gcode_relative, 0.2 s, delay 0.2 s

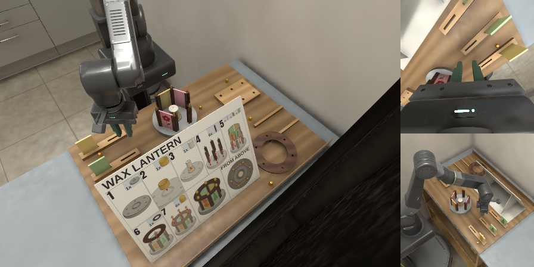R 476 -263 149, 0 0 -100, -62 -78 0, 23. Base. Camera 944 -339 760, -44 35 -83, 61 79 1

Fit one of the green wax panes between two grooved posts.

G91 G1 X2.9 Y-41.7 Z-3.2 A-0.2 B0.3 C-18.4 S22.7
